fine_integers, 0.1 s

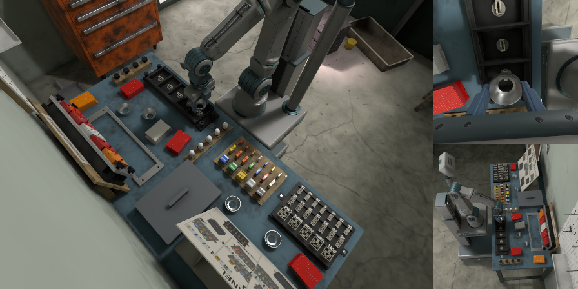R 312 -69 78, -1 0 -100, -100 1 1, 52. Base. Camera 713 377 873, -36 -30 -88, -71 70 5
31219,-6877,7804,22100,-22267,-103,5198,0,0,0

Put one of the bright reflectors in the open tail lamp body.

31131,-7213,5895,22272,-22013,-21,4596,-4,-1,-3
